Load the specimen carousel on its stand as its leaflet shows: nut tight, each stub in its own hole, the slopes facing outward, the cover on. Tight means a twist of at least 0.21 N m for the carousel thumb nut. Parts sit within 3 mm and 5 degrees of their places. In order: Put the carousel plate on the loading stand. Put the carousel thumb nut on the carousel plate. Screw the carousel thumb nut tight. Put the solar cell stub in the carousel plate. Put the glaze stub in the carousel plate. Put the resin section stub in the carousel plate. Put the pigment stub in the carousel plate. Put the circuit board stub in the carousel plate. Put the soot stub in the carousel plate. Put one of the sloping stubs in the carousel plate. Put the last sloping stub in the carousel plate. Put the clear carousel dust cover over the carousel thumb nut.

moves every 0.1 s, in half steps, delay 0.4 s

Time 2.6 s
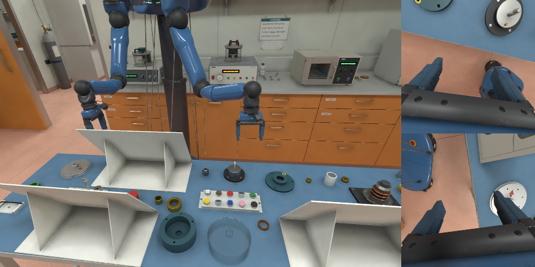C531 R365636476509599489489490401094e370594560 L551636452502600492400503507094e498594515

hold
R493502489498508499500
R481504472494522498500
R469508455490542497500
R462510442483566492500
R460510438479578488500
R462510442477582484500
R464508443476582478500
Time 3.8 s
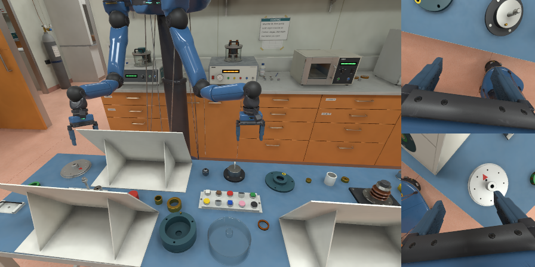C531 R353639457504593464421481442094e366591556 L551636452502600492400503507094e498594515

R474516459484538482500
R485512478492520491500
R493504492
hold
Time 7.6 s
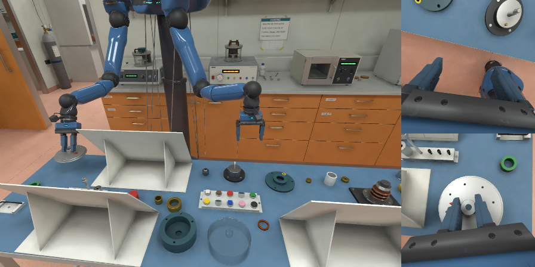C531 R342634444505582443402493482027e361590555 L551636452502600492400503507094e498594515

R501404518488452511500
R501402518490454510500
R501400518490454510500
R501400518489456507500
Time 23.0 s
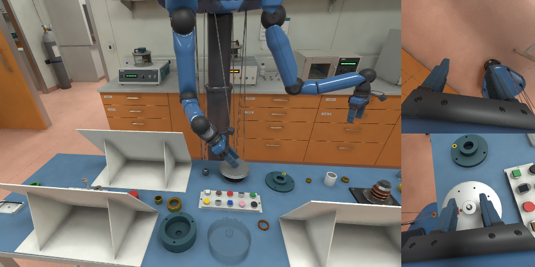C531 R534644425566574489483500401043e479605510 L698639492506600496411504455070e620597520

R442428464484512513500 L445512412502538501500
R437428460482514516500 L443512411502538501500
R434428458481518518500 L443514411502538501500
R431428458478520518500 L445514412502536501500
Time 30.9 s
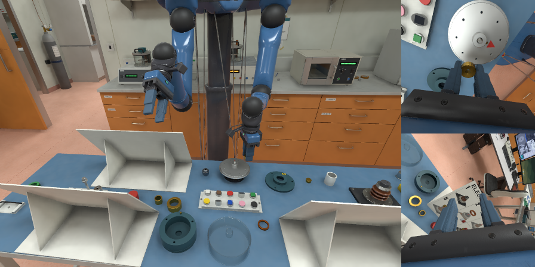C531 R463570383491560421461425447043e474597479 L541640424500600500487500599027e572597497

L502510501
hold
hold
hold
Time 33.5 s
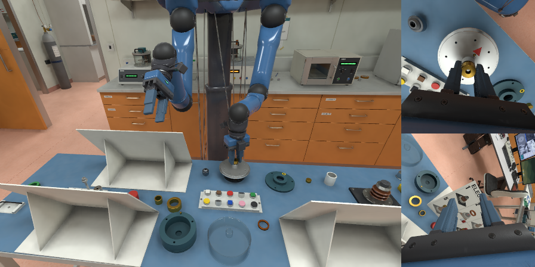C531 R463570383491560421461425447043e474597479 L531647425500600500599500516027e567596496

L500500500500608500500
L500500500500608500500
L500500500500610500500
L500500500500610500500
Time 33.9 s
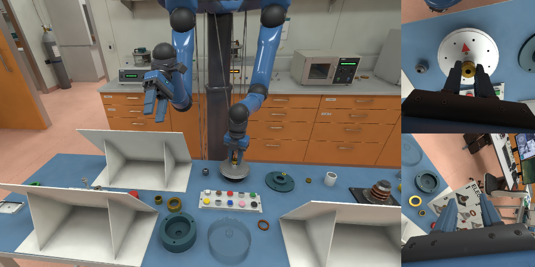C531 R463570383491560421461425447043e474597479 L531647425500600500577500436027e567596496

L500500500500608500500
L500500500500608500500
L500500500500610500500
L500500500500610500500
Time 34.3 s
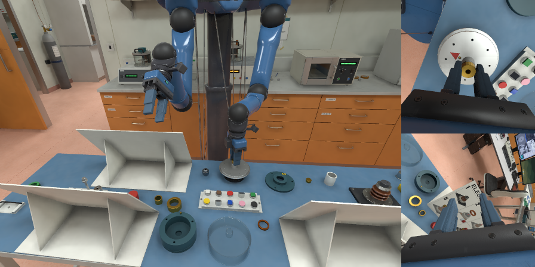C531 R463570383491560421461425447043e474597479 L531647425500600500504500400027e567596496

L500500500500610500500
L500500500500608500500
L498500499500608500500
L498502499500602500515
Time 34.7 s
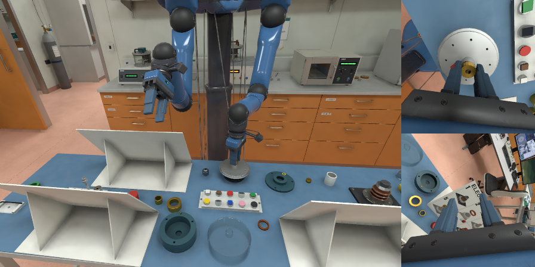C531 R463570383491560421461425447043e474597479 L531647425500600500436500423027e567596496

L498502499500564500510
L498502499500522500500
hold
L500500500500490500500
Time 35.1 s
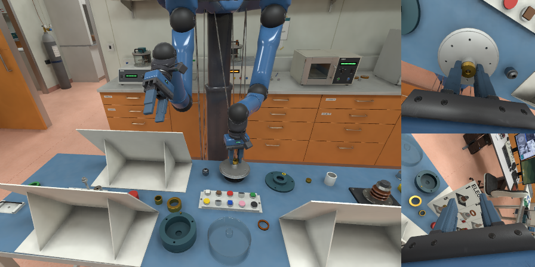C531 R463570383491560421461425447043e474597479 L531647425500600500400500505027e567596496

L502498501500450500500
L502498501500406500500
L502498501500386500500
L500500500500384500500
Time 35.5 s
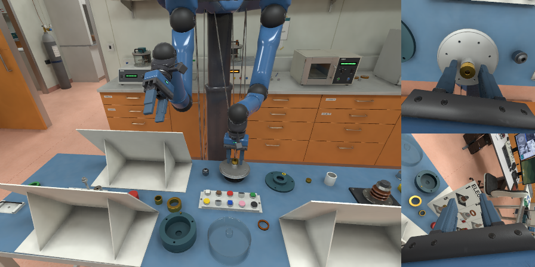C531 R462570383491560421461425447043e474597479 L531647425500600500403500523038e567596496

L500500500500384500500
L500500500500384500500
L500500500500384500500
L500500500500382500500
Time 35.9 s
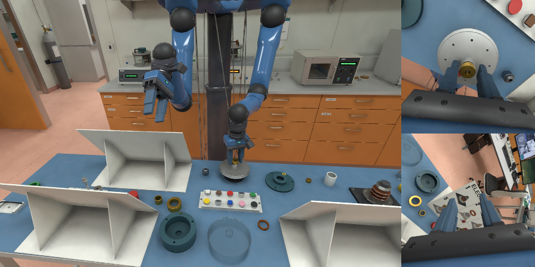C531 R463570383491560421461425447043e474597479 L531647425500600500411500454037e567596496

L500498500500382500500
L499498502500384500500
L499500502500384500500
L502500501500384500500
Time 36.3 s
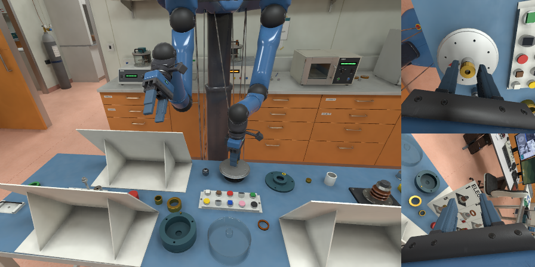C531 R463570383491560421461425447043e474597479 L531647425500600500480500402037e567596496

L502500501500384500500
L500500500500384500500
L500500500500382500500
L500498500500382500500
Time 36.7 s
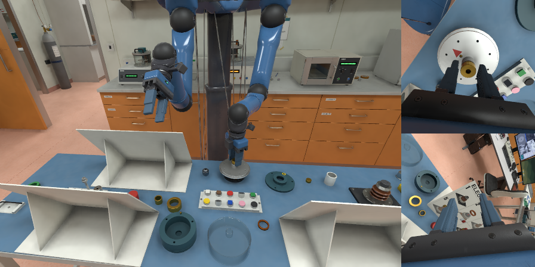C531 R463570383491560421461425447043e474597479 L531647425500600500564500423037e567596496

L500498500500384500500
L500500500500384500500
L500500500500384500500
L500500500500384500500
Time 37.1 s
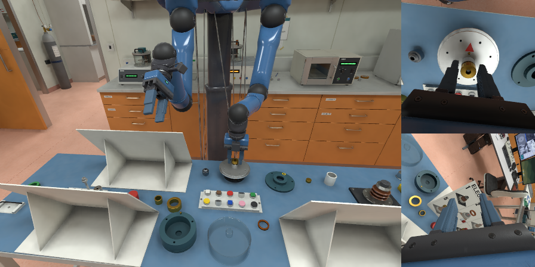C531 R463570383491560421461425447043e474597479 L531647425500600500600500491037e567596496

L500500500500384500500
L500498500499384502500
L500498500499382502500
L500500503500384500500
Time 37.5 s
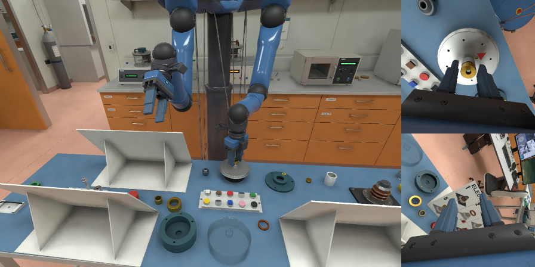C531 R463570383491560421461425447043e474597479 L531647425500600500561500579037e567596496

L500500503500384500500
L500500500500392500486
L500500500500432500500
hold
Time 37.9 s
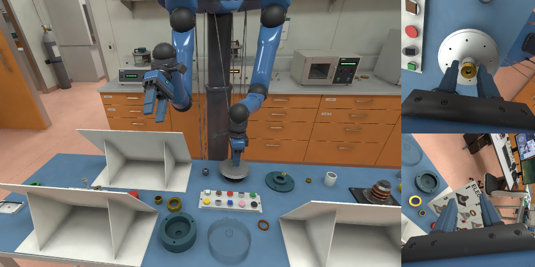C531 R463570383491560421461425447043e474597479 L531647425499600500476500597037e567596496

hold
hold
hold
L500498500500500500494
